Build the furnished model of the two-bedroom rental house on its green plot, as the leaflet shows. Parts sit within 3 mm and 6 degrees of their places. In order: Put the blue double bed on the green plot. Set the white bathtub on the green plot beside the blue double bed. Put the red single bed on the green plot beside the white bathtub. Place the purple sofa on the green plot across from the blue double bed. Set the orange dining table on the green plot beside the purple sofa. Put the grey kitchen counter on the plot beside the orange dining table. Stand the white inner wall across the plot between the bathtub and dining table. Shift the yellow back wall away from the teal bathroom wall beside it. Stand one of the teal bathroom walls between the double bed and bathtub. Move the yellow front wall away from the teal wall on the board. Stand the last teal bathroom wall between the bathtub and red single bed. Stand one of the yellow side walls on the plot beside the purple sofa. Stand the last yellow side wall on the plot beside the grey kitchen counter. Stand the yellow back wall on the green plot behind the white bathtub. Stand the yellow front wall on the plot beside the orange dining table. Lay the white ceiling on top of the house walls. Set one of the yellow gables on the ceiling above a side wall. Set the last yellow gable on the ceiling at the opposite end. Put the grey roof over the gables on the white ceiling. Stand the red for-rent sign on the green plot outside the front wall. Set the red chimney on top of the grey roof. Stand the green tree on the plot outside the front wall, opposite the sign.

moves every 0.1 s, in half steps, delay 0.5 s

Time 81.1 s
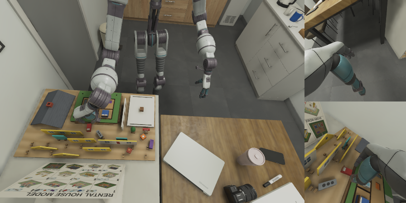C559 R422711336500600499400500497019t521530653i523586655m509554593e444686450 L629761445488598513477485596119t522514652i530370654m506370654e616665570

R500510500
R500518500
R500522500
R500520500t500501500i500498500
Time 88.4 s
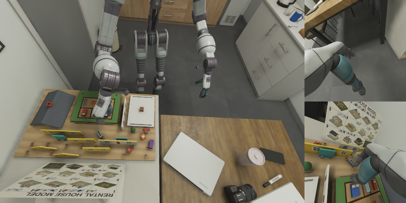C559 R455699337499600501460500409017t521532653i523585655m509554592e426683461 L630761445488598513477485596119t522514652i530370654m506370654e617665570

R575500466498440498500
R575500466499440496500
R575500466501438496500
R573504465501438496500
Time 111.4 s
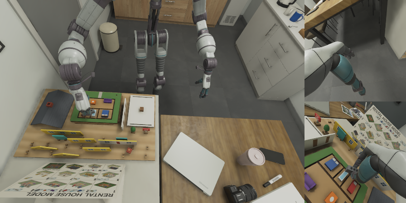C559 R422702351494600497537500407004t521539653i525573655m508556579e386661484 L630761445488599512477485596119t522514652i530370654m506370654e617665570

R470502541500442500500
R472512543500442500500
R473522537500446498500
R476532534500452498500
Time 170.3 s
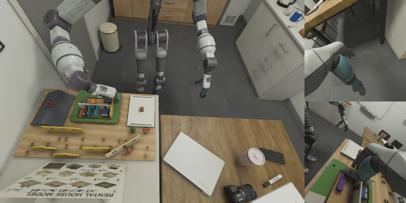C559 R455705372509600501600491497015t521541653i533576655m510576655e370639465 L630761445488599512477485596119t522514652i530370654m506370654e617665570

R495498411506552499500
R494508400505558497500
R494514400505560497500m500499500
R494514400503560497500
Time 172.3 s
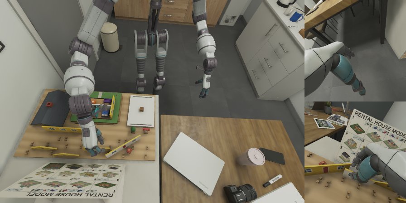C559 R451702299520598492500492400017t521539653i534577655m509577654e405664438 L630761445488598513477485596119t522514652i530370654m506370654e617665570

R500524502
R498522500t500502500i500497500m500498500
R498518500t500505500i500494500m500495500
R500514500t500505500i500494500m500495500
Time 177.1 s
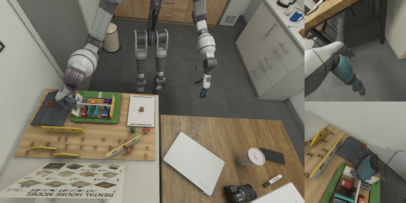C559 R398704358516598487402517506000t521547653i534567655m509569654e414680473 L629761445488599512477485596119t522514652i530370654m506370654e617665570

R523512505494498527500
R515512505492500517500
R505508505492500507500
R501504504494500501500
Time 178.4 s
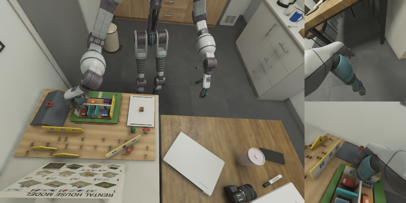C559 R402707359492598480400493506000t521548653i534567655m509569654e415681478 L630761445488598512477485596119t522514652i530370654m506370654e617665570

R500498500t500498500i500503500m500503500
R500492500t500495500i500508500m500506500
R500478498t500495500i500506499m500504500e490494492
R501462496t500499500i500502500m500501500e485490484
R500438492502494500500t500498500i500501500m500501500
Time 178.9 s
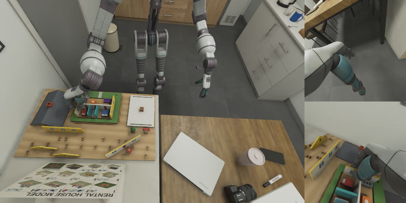C559 R402707359492598480400493506004t521545653i534569655m509570654e414681479 L630761445488598512477485596119t522514652i530370654m506370654e617665570

R500424490504486499500i500501500
R498442479507474495500m500502500
R499474469514460493500m500501500e455472482
R499498461520452486500e449466478
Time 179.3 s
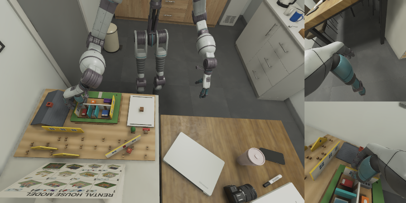C559 R402703359492598480400493506014t521541653i534575654m509575654e414680478 L630761445488599512477485596119t522514652i530370654m506370654e617665570

R499506457521450480500
R498508454522448476500
R499510457520448476500
R499508457513446476500
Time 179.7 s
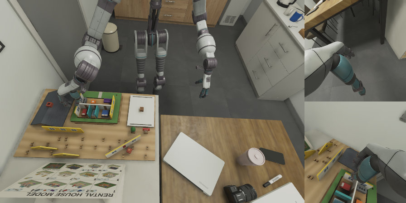C559 R402691355497599485401496487017t521539653i534576654m509577654e406675473 L630761445488598512477485596119t522514652i530370654m506370654e617665570

R501510457506444481500
R503510458496444489500
R505510460486444497500
R508510465478446505500
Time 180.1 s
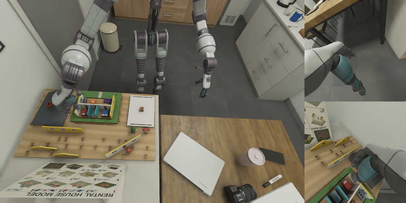C559 R403692346515599504413515453017t521539653i534576655m509577654e397668465 L630761445488598512477485596119t522514652i530370654m506370654e617665570

R507508469473448512500
R508510471471450518500e472482533
R507512469473450519500
R507520471478452516500
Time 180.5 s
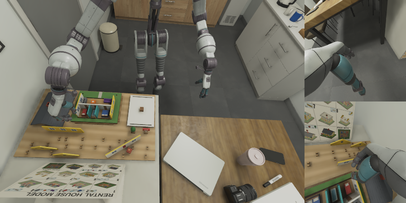C559 R404694339520597512437522426017t521539653i534576655m509577654e393664462 L629761445488598512477485596119t522514652i530370654m506370654e617665570

R506526473483456513500
R504532482490470508500
R500532490495484503500
R501522496
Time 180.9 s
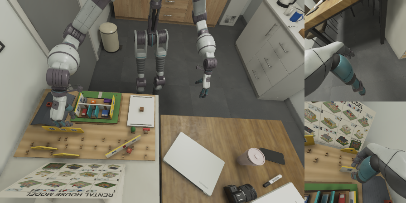C559 R405695331506600500469502405017t521539653i534576655m509577654e387660467 L630761445488598512477485596119t522514652i530370654m506370654e617665570

R502508500500498500500
R500500500
hold
R500502500
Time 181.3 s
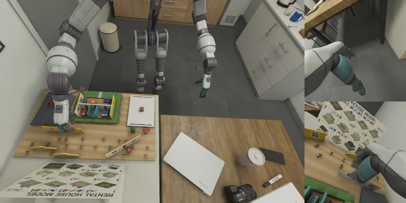C559 R405701326499600491496491400017t521539653i534576655m509577654e382656468 L630761445488599512477485596119t522514652i530370654m506370654e617665570

R500510500
R500518500
R500522500
R500520500t500501500i500499500m500498500
R500516500t500504500i500495500m500495500
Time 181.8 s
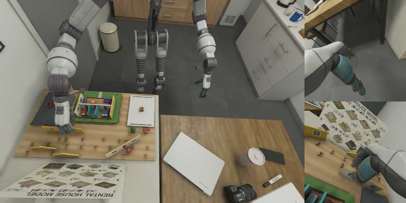C559 R406702326499600491497491400017t521539653i534576655m509577654e382656468 L630761445488599512477485596119t522514652i530370654m506370654e617665570

R500512500m500495500
Rt500504500i500495500m500495500
Rt500503500i500495500m500495500
R500502500t500503500i500495500m500495500
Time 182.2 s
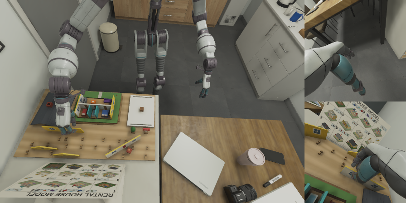C559 R406706326499600491497491400017t521539653i534576655m509577654e384657468 L630761445488598512477485596119t522514652i530370654m506370654e617665570

Rt500503500i500494500m500495500
Rt501505499i499498499m500498499
Rt502515495i498494497m499494496
R500498500t503525490i497490495m499490494
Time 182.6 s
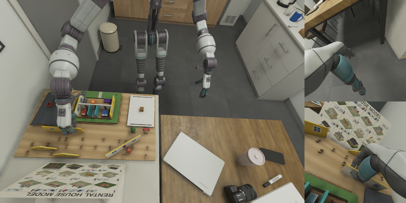C559 R406708326499600491497491400006t521544653i534571655m509571655e384657469 L630761445488599512477485596119t522514652i530370654m506370654e617665570

R500480500t503526489i497488494m499488493
R502458500t503526490i497487495m498487494
R512436503502500500500t503525490
R528428510506500501500
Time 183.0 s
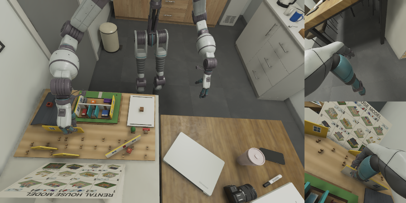C559 R406708326499600491497491400002t521545653i534567655m509568655e384657469 L630761445488598512477485596119t522514652i530370654m506370654e617665570

R561448520512498501500
R592482529520498502500
R609504535524500503500
R615512536524500503500
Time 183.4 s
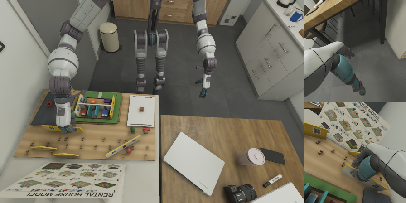C559 R406704326499600491497491400000t521547652i533567654m509567654e383656468 L629761445488599512477485596119t522514652i530370654m506370654e617665570

R611522535524500501500
R598526530522500503500
R569528520516498502500
R539524511
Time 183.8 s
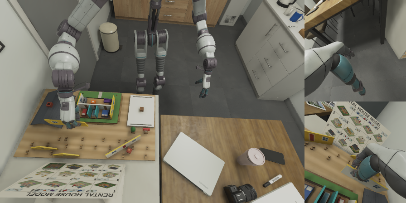C559 R418694330498600499498499400000t521547652i533567655m508567654e382655464 L629761445488599512477485596119t522514652i530370654m506370654e617665570

R515516505504500499500
hold
R500500500
hold
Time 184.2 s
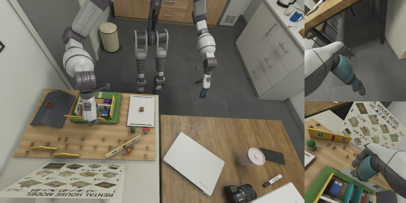C559 R441698338496599515498515401000t521547652i533567655m508567654e390660456 L630761445488599513477485596119t522514652i530370654m506370654e617665570

R500500502
R498500510494498501500
R498500518489494502500
R498502518
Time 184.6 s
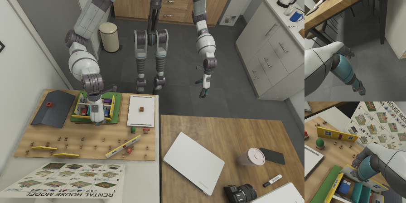C559 R446702340496598520498520402000t521547652i533567655m508567655e393662454 L629761445488599512477485596119t522514652i530370654m506370654e617665570

R498502510
R499506504500498500500
R500508500500496500500
R500508500
R500508500t502525490m500487493
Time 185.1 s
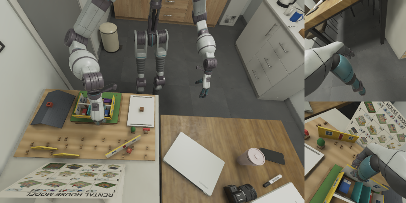C559 R446702342495599516500516401000t521547652i533567655m508567654e392662457 L630761445488598512477485596119t522514652i530370654m506370654e617665570

R500506498500502500500
R499502496500504500500
R501500496498504502500
R503500503494502501500
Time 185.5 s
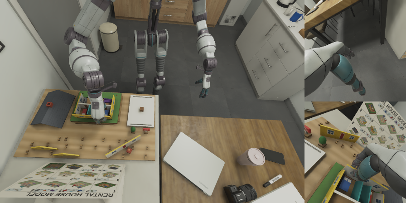C559 R445703343495599515502515401000t521547652i533567655m508567655e391661459 L630761445488598512477485596119t522514652i530370654m506370654e617665570

R505502513484500500500
R504502519475498501500
R505506526471498500500
R503506523471498500500
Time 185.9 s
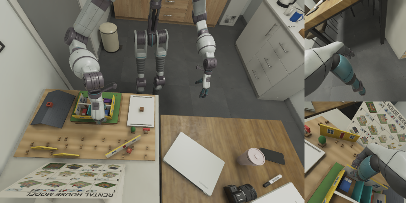C559 R445704342495599515501515401000t521547652i533567654m509567654e391662459 L630761445488599512477485596119t522514652i530370654m506370654e617665570

R500508516482500498500
R497508505493500496500
R496508499499500494500
R496508499501500494500
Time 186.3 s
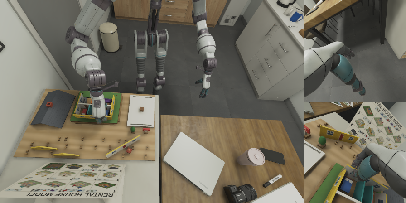C559 R446704344495600504501504400000t521547652i533567655m509567654e391663466 L630761445488598512477485596119t522514652i530370654m506370654e617665570

hold
hold
R500502500
hold
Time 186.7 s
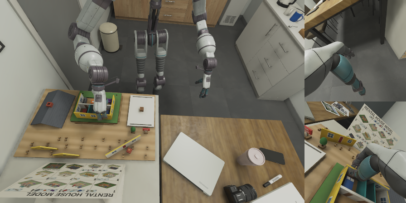C559 R446705347496599490501490400000t521547652i533567655m509567654e390665477 L630761445488599512477485596119t522514652i530370654m506370654e617665570

Rt502519493i498490496m499490495
Rt500507498i500497499m499497499
R498502502t500499500i500501500m500501500
hold
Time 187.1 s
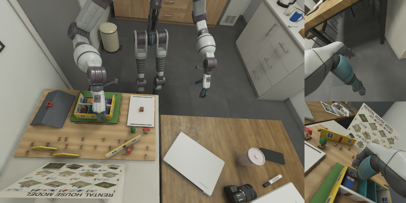C559 R445706347499600491501491400000t521547652i533567655m509567654e390664478 L630761445488599512477485596119t522514652i530370654m506370654e617665570

R498500500i500501500
Rt500500499i500501500m500501500
Rt500498500i500503500m500503500
R500498500t500494500i500506500m500508500
R500494500m500506500
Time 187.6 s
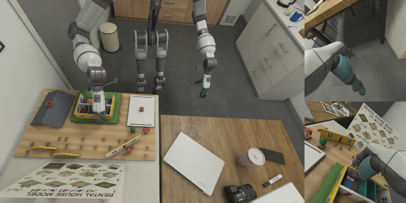C559 R445706347499600491501491400003t521545653i533569655m509568655e390664478 L630761445488598512477485596119t522514652i530370654m506370654e617665570

R502482500t500497501
R504466499t500501501
R505438497500498498500m499500500
R510418494500496498500t501500500i500501500m499501500e476474468
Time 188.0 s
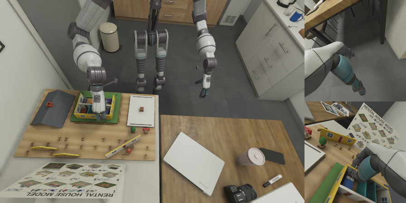C559 R445706347498600491501491400007t521543652i533571655m510571655e390664478 L630761445488599512477485596119t522514652i530370654m506370654e617665570

R527430479501490496500e485478449
R551458462501482494500t500499500
R574492445502474490500
R589512432503470488500
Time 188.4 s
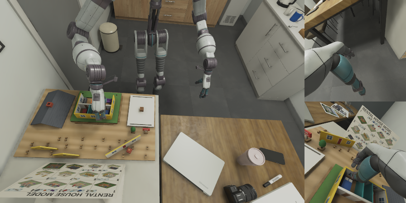C559 R445701347499600491501491400015t521540654i533575655m510576655e389663477 L630761445488599512477485596119t522514652i530370654m506370654e617665570

R596524429503468486500
R596524429501468486500
R596522429503466486500
R594524429503468486500
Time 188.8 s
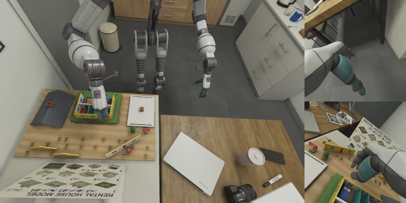C559 R453688341503600491510491401016t521539653i533576655m509577655e386660468 L629761445488598513477485596119t522514652i530370654m506370654e617665570

R587530433503470488500
R574538445502474490500
R549536464502484492500
R526530483501492494500
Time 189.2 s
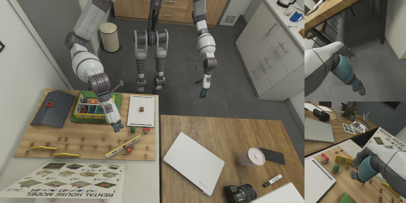C559 R477693325514599497535492407017t521539654i533576655m509577655e398662444 L629761445488599513477485596119t522514652i530370654m506370654e617665570

R507518495
R502506498498500500500
hold
hold
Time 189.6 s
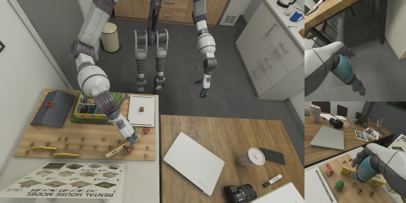C559 R491699314520598502550491414017t521539654i533576655m509577655e407662432 L630761445488598513477485596119t522514652i530370654m506370654e616665570

hold
R500510500
R500520502
R500524502
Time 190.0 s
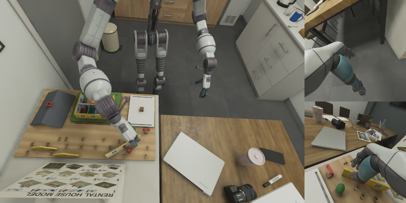C559 R493702312522598503552491415017t521539654i533576655m509577655e411663430 L629761445488599512477485596119t522514652i530370654m506370654e617665570

R500520500t500503500i500497500m500498500
R500516500t500506500i500494500m500494500
R500514500t500506500i500494500
Rt500506500i500493500m500494500
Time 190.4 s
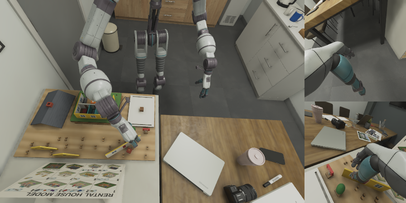C559 R493704312522598503552491415017t521539654i533576655m509577655e411663430 L630761445488599512477485596119t522514652i530370654m506370654e617665570

Rt500505500i500493500m500494500
Rt500501499i500498499m500494499
R498502500t501507497i499496498m500498498
Rt502519493i498492496m500494496
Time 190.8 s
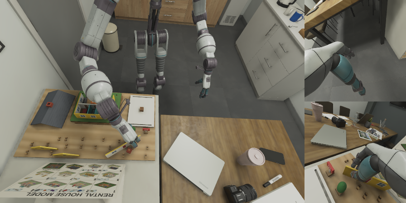C559 R493708313522598503552491415007t521544654i534571655m509572655e412665431 L630761445488598512477485596119t522514652i530370654m506370654e617665570

Rt503528489i497487495m499490494
R500496500t503529489i497486495m499488494
R496480501
R485462503500502500500i497486494
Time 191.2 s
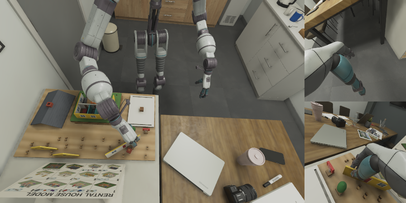C559 R493708313522598503552491415003t521544654i534568655m509568655e412665431 L630761445488599512477485596119t522514652i530370654m506370654e617665570

R448448511498506500500
R413446522497510497500
R386452534495516497500
R378460542494518499500
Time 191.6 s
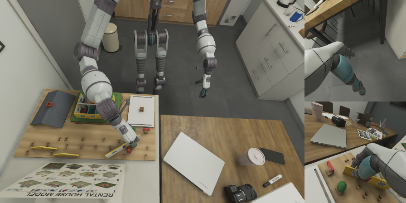C559 R493708313522598503552491415000t521548653i534568655m509568654e412665431 L630761445488598512477485596119t522514652i530370654m506370654e617665570

R384464552494518499500e421472589
R397464559494518499500
R411466568494518499500
R422466575494518501500
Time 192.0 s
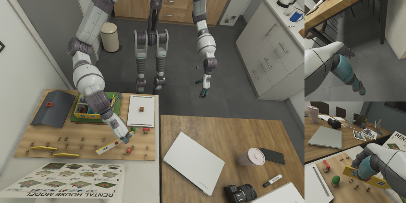C559 R480697315523597499547488412000t521548653i534567655m510569654e403661435 L630761445488598512477485596119t522514652i530370654m506370654e617665570

R436468584494520501500e462484608
R449470593496520501500e478494616
R463474602496518499500e495504624
R474472607494518501500
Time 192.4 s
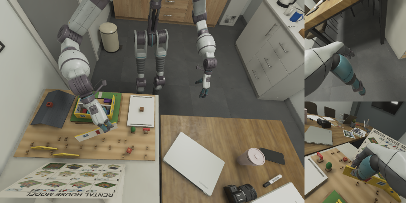C559 R454688328523597490533483407000t521548653i534567655m510569654e382653459 L630761445488598512477485596119t522514652i530370654m506370654e617665570

R488480618494520501500
R501476625494520501500
R514480632496520501500
R524488630495518503500
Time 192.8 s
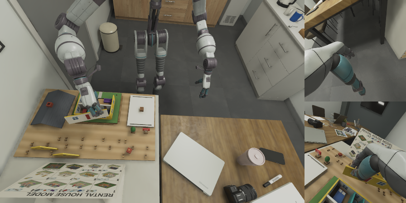C559 R442681347521596482519478404000t521548653i534567655m510569654e377651484 L630760445488599512477485596119t522514652i530370654m506370654e617665570

R527518608495514503500
R524554577498510502500
R516594540
R506614512
